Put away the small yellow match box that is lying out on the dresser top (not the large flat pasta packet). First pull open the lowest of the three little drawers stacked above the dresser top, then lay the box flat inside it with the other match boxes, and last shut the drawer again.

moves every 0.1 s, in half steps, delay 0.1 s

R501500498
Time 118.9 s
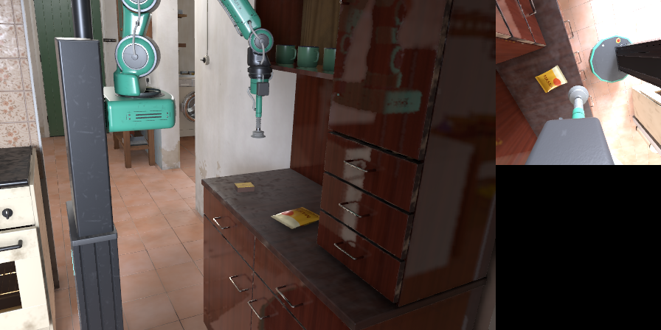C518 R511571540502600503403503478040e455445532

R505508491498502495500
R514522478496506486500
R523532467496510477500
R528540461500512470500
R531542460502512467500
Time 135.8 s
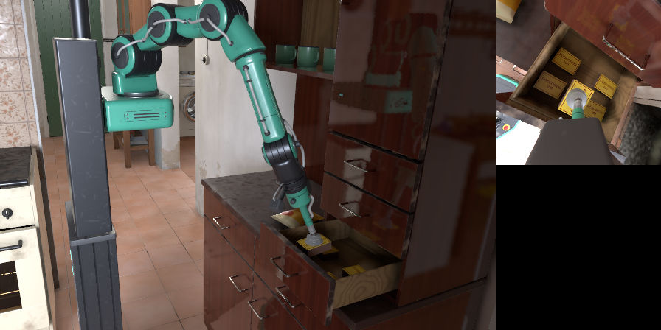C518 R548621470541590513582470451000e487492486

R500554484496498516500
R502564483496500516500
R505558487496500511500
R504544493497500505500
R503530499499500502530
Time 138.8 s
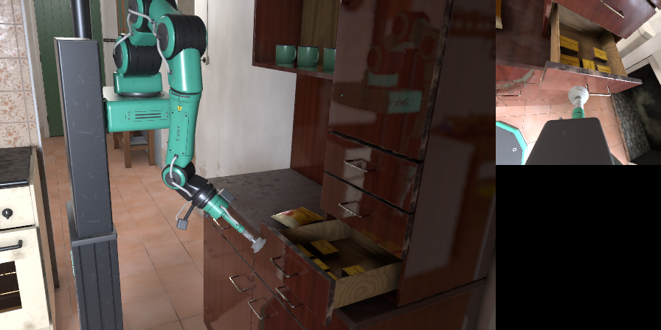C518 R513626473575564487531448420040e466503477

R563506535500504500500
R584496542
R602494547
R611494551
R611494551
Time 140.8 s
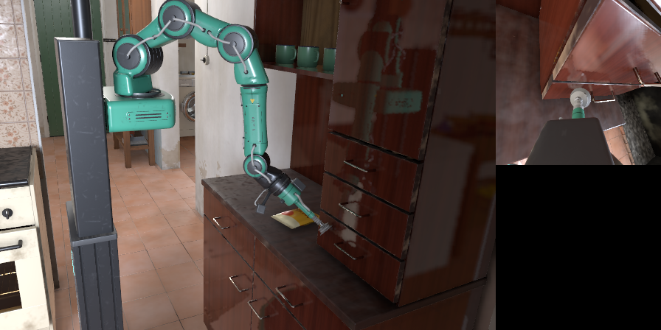C518 R560625499575564483526448419040e493503514

R421454495
R435462494500504500500
R465478497
hold
R501502503
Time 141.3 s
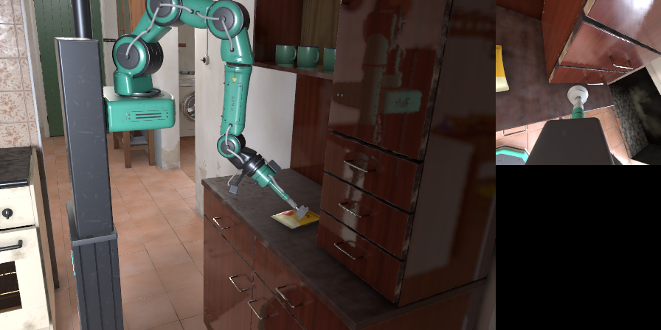C518 R542614499574564480523448418040e488491514

hold
hold
hold
hold
hold
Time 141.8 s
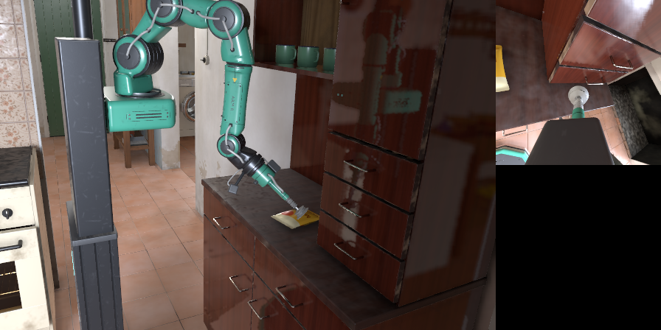C518 R542614499574564480523448418040e488491514

hold
R500498500
hold
hold
hold
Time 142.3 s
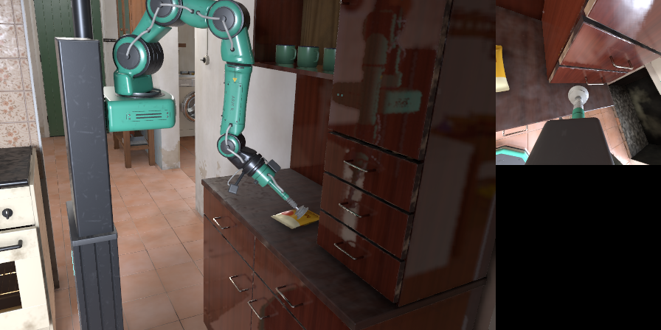C518 R542614499574564480523448418040e488491514

done
